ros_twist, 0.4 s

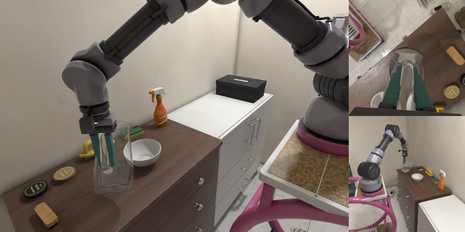R 662 433 1015, -6 5 -100, 71 71 0, 21. Camera 221 614 1367, 61 -65 -45, -74 -67 -4

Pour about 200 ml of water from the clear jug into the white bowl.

twist: {linear: {x: -0.009, y: -0.073, z: 0.070}, angular: {x: 0.45, y: 0.39, z: -0.26}}
gripper: {position: 0.000}
